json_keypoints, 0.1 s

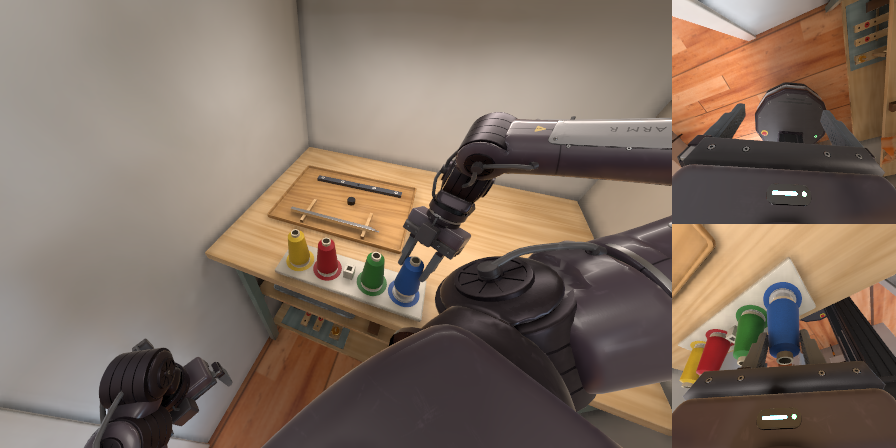R 219 -387 938, 2 38 -92, -100 5 0, 45. L 365 84 771, 0 0 -100, 0 -100 0, 110. Base. Head -43 45. Camera 112 -58 1375, 51 -48 -71, -68 -73 0
{"right": {"points": [216.5, -433.1, 1048.4, 250.9, -388.7, 937.5, 186.1, -385.4, 937.6]}, "left": {"points": [365.5, 83.6, 891.2, 365.2, 18.9, 771.1, 365.2, 148.9, 771.4]}, "base": [0.0, 0.0, 0.000], "head": [-0.752, 0.787]}

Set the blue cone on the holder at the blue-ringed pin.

{"right": {"points": [215.8, -432.3, 1031.7, 246.2, -388.1, 920.7, 189.9, -385.2, 920.7]}, "left": {"points": [365.4, 83.9, 891.2, 365.2, 19.1, 771.0, 365.2, 149.1, 771.3]}, "head": [-0.749, 0.785]}
